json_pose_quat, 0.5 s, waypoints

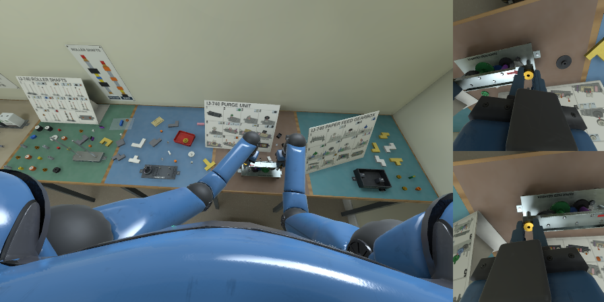R 489 -272 917, 0 0 -100, -9 100 0, 20. L 491 -85 918, 1 0 -100, 40 92 0, 20. Base. Camera 98 3 1726, 49 2 -87, 5 -100 0
{"right": {"position": [0.489, -0.272, 0.917], "rotation": [0.000, 0.043, -0.999, 0.000], "gripper": 0.020}, "left": {"position": [0.491, -0.085, 0.918], "rotation": [0.003, 0.202, 0.979, 0.000], "gripper": 0.020}, "base": [0.000, 0.000, 0.000]}

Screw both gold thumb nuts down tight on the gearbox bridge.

{"right": {"position": [0.488, -0.273, 0.918], "gripper": 0.035}, "left": {"position": [0.490, -0.085, 0.920], "gripper": 0.035}}
